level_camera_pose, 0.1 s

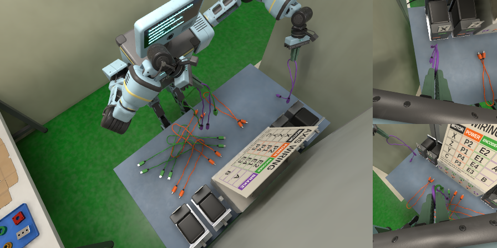R 9 661 488, 62 78 3, 5 -1 -100, 6. L 517 870 790, 12 93 -35, -95 0 -32, 5. Base. Camera 1198, -6 90 43, 100 7 0
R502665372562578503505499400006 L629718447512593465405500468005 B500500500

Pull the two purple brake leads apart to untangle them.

R498663370562579501501500400000 L625726452510595471406500467000
